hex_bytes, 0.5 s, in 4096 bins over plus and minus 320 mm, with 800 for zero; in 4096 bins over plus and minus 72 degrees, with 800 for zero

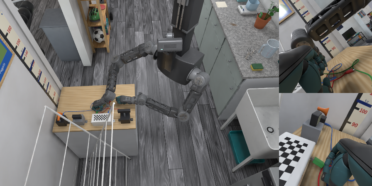R -399 1495 809, -12 97 -22, -99 -10 10, 0, tips 17 42 107, 18 56 109, 6 45 63, -10 44 55. L -212 1448 869, -62 78 3, 78 62 -9, 11, tips 18 -28 106, 17 -66 108, 6 -43 74, -10 -40 66. Base. Camera 1524, -2 83 55, 100 2 0

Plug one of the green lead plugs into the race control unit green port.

7BF8117FF7F4803805FFF7FC7E482C7FE8178278008037F6800800800800800800800800800E0A800800800800800800800800800800800800800800801
